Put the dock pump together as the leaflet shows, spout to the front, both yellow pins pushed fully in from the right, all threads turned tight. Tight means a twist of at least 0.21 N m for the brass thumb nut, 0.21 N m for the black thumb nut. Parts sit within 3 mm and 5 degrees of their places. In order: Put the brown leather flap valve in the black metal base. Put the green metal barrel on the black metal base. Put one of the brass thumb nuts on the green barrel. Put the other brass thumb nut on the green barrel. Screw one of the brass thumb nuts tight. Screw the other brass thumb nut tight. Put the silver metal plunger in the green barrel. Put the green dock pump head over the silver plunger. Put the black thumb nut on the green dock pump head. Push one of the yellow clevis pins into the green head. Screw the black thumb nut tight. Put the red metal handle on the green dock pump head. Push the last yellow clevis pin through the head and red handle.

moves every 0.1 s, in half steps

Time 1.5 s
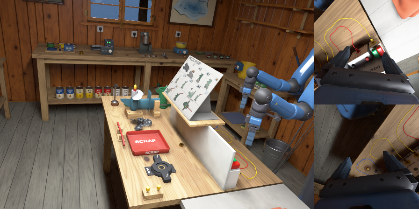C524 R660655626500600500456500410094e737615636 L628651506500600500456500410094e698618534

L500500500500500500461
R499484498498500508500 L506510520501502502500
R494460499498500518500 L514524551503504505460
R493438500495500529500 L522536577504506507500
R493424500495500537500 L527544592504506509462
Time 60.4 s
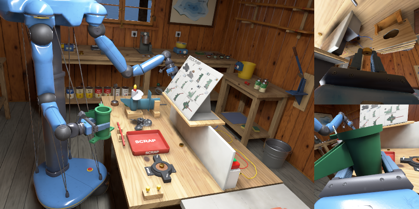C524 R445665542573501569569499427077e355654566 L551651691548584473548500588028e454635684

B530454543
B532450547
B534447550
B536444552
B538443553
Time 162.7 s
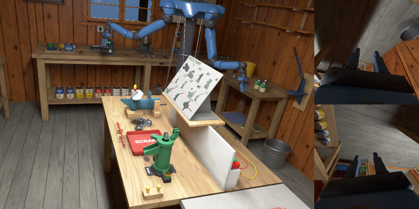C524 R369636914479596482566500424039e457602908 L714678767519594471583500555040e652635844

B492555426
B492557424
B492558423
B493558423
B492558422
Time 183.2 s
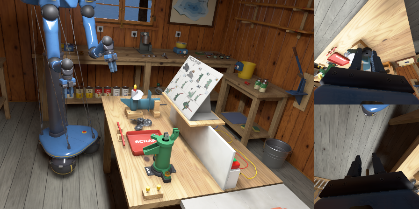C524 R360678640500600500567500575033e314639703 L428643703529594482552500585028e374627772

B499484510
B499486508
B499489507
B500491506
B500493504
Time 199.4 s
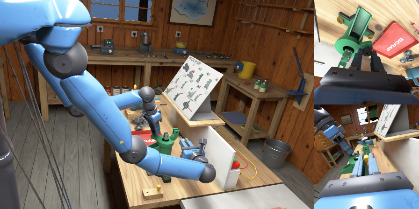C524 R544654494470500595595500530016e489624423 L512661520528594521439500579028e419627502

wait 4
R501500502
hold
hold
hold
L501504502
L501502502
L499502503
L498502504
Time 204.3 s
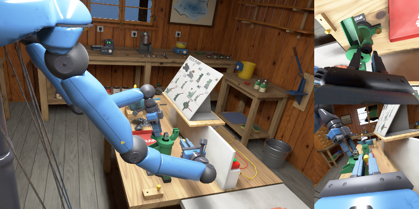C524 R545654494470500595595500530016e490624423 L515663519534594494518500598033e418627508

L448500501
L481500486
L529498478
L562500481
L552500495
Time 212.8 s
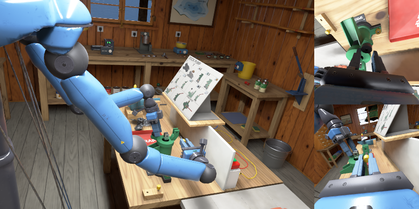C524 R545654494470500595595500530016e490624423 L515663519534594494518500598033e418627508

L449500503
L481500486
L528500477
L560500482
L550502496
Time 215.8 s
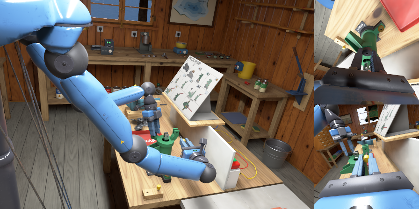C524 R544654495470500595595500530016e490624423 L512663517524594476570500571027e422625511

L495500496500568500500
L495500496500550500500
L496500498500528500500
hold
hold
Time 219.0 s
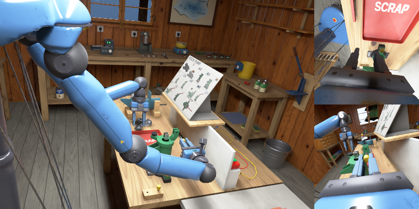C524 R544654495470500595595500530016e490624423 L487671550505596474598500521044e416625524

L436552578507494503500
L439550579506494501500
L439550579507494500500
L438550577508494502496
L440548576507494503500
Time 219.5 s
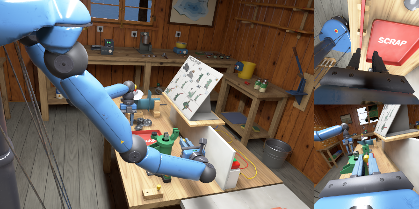C524 R544654495470500595595500530016e490624423 L470685572505598480596500527036e408627530

L447544569506494501500
L457534555506496501500
L471522536506498501500
L488508515503498501500
L498500501
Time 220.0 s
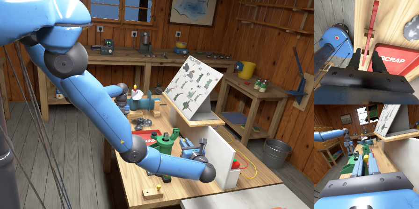C524 R544654495470500595595500530016e490624423 L460693584505598483595500530036e405626534

hold
hold
hold
hold
hold
hold
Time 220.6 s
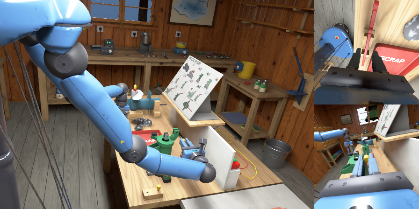C524 R544654495470500595595500530016e490624423 L460693584505598483595500530036e405626534

L502500499
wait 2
L500500500
hold
L500502500
L499518496
L500534493
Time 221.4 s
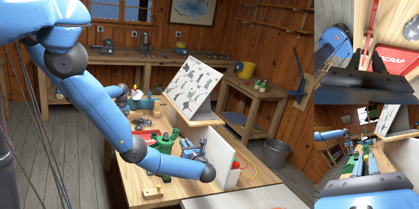C524 R544654495470500595595500530016e490624423 L461695584505598483595500530036e405626534

L500542493
L503540493
L503534493
L501528494502500499464
L501518497
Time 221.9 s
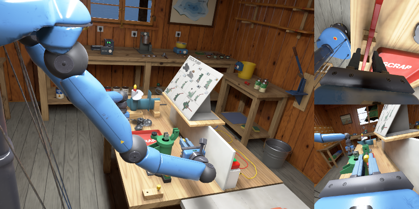C524 R544654495470500595595500530016e490624423 L461705582505599484595500530036e407625535

L499508498
hold
hold
hold
hold
hold
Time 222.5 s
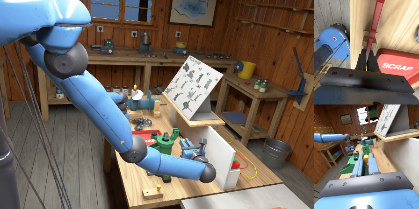C524 R544654495470500595595500530016e490624423 L461706582505599484595500530010e407625535

L500470500
L505442497500498500500
L524430482496488498500
L545430463493476497500
L563430451492468498500
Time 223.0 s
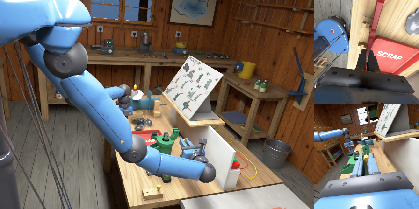C524 R544654495470500595595500530016e490624423 L468691577509598482591500542010e406627531

L572434445491464497500
L575436443491462494500
L575436443491462494500
L576434445491462494500
L575434446493462493500
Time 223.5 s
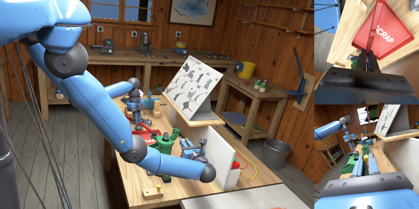C524 R544654495470500595595500530016e490624423 L489673561521596480569500572010e412626527

L573434444494462492500
L575436443494462492500
L576438445494462492500
L577440446496460493500
L577442446496460493500
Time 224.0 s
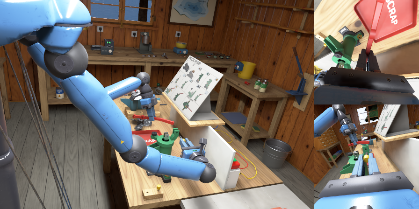C524 R544654495470500595595500530016e490624423 L510657546533593486538500593010e420624521

L579444445497460492500
L581450444498460494500
L582452443498460494500
L582458443500460493500
L585464444501460490500
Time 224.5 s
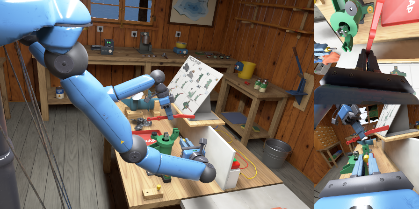C524 R544654495470500595595500530016e490624423 L533645531542591500500500600010e433616514

L586474445499460488500
L584484449501462490500
L569492459502470489500
L548496471503480491500
L522498486501490494500
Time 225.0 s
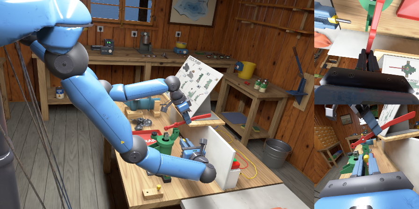C524 R545654495470500595595500530016e490624423 L552642519548587514472500596010e445605505

L505498497
hold
hold
hold
hold
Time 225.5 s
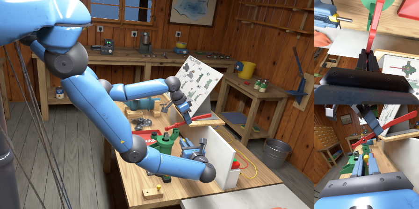C524 R544654495470500595595500530016e490624423 L552642519548587514472500596010e446605505

hold
L498508501500498500500
L498518501
L498520501
L498516501500500500500
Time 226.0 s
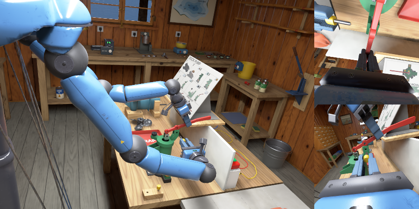C524 R544654495470500595595500530016e490624423 L552646520548587515471500596010e445605505

L498508501
hold
L499498498500500500500
hold
hold
L498496501
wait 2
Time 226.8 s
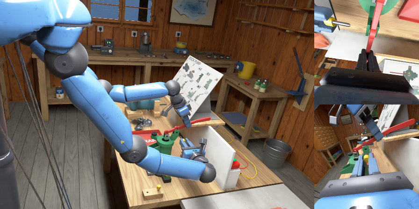C524 R544654495470500595595500530016e490624423 L552647520547587514471500596010e445605505

R492498513 L499512498
R486498526 L499524498500502500500
R485498529 L499518498
R487498528
R488500525
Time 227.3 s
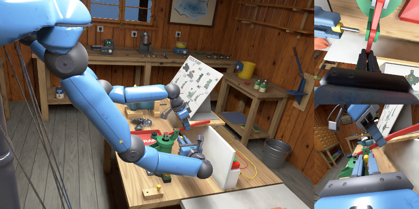C524 R542654501470500595595500530016e487625426 L553651520547587514472500596010e445605505

R490500521
R492498520
R492498520
R491500523
R492500527
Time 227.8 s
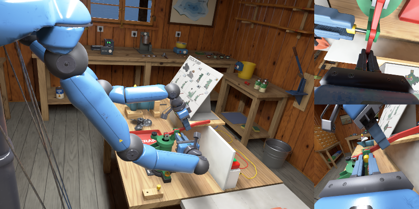C524 R540654507470500595595500530016e486625428 L553651519547587514472500596010e445605505

R490498528
R490498525
R494498516
hold
hold
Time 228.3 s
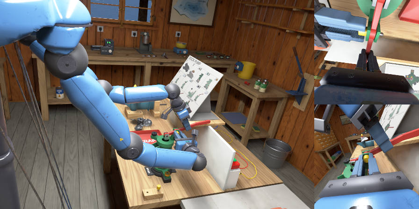C524 R538654511470500595595500530016e486625430 L553651519547587514472500596010e445605505

R496500505500500500518
hold
hold
hold
hold
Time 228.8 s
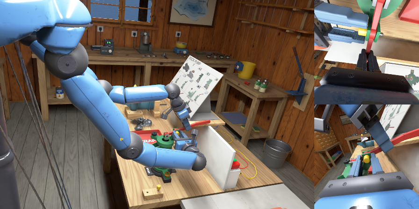C524 R538654512470500595595500530034e486625430 L553651519547587514472500596010e445605505

hold
R501498494
R510500467499500498500
R514504441497496495500
R497516435487484480500
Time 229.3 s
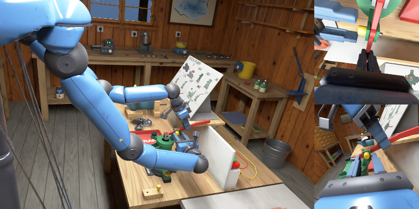C524 R540655506469502595595499531034e487625428 L553651520547587514472500596010e445605505

R481530443476474463500
R470540451469468456500
R466544455466464453500
R469544456466464453500
R470542455466464453500
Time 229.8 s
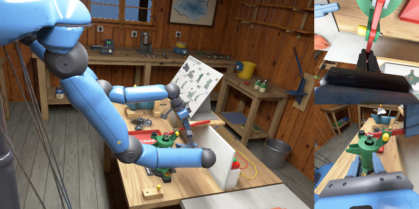C524 R533666492452543576576476561034e485626426 L553651520547587514472500596010e445605505

R470542455466464453500
R474542453466464453500
R475542452466464453500
R476540453466466453500
R478538452466466453500
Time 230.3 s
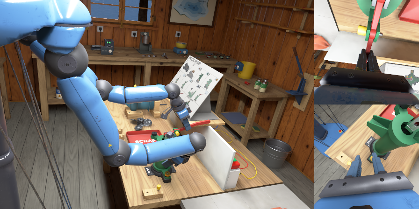C524 R526677479461583540538474589034e474632426 L553651519547587514472500596010e445605505

R480538451465464454500
R481536453465466454500
R482534454467468454500
R487526463475472462500
R491518472481480474500
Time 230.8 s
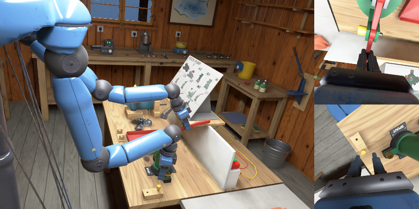C524 R521687467494600505501495600034e456637423 L552651519547587514472500596010e445605505

R495510484488490486500
L500498500
hold
hold
hold
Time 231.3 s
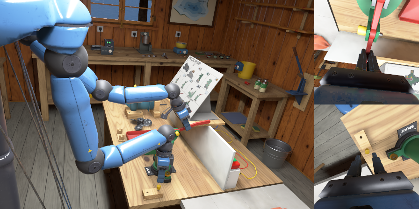C524 R521688465500600500496500600034e453638422 L553651520547587514472500596010e445605505

hold
hold
hold
R497498499
hold
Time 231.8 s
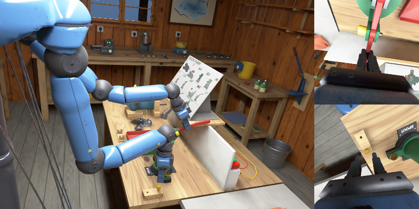C524 R520688465500600500496500600034e453638422 L553651520547587514472500596010e445605505

hold
hold
R500518500
R501538502500498500500
R501544502
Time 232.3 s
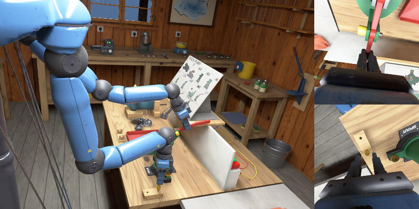C524 R520692465500600500496500600034e453638422 L553651519547587514472500596010e445605505

R501540502
R500536500
R499530498502500499466
R499518498
R497508499
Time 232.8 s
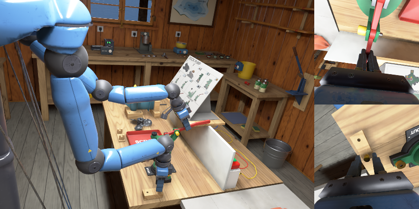C524 R521701465500600500495500600034e453638422 L553651520547587514472500596010e445605505

hold
hold
R500498500
hold
hold
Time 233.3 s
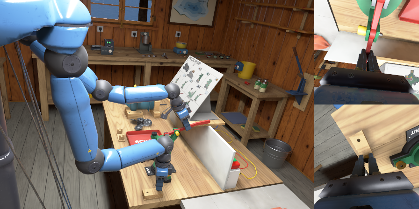C524 R521702465500600500495500600016e453638422 L553651520547587514472500596010e445605505

hold
R500470500
R499444503502504503500
R501440512514514517500
R504446521527524533500
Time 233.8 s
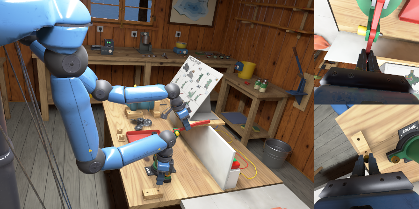C524 R521693466495600505500495600016e455637422 L552651520547587514472500596010e445605505

R509452528533530543500
R510458529535534546500
R510458529537536545500
R510454529537534545500
R510450529538534547500
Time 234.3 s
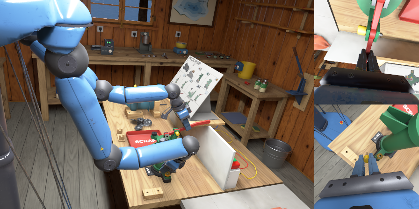C524 R523680474463582543539471588016e469634423 L553651520547587514472500596010e445605505

R512448528538532550500
R513446527535530549500
R513444527535530549500
R515446526536530551500
R517448525534530552500
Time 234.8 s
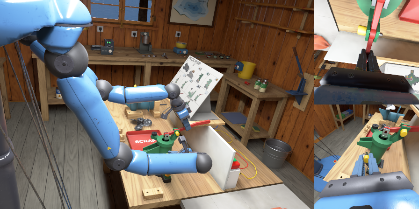C524 R527666482451539578575474560016e478630421 L553651520547587514472500596010e445605505

R515456531531532551500
R515466533529534548500
R512480533522530541500
R509492528515522531500
R505498516508512516500
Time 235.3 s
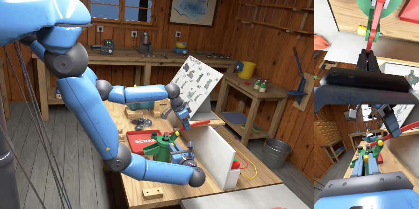C524 R532658490467501594594499533016e477631420 L553651519547587514472500596010e445605505

hold
R499500498500502500500
R497500499
hold
hold
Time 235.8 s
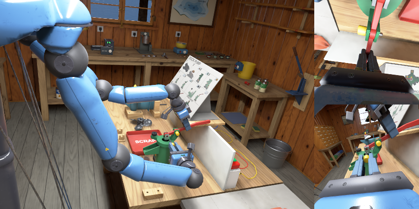C524 R532658491470500595595500530016e476631420 L553651519547587514472500596010e445605505

hold
hold
hold
hold
hold
hold
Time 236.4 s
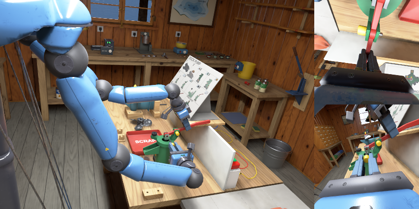C524 R532659491470500595595500530016e476631420 L553651519547587514472500596010e445605505

R493498522
R487498542 L499498498
R487500542499500498500 L499498498499500498500
R489500531
R489498524
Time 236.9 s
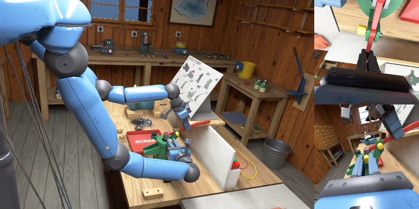C524 R529659499469500595595500531016e475632423 L553651519548587513472501596010e445605505

R491498523
R492498524
R492498527
R489498531
R490498528
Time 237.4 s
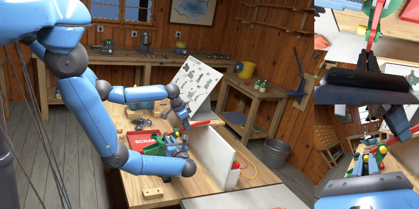C524 R527659507469500595595500531016e474632425 L553651519548587514472501596010e445605505

R492498517
hold
hold
hold
L499500498500498500522
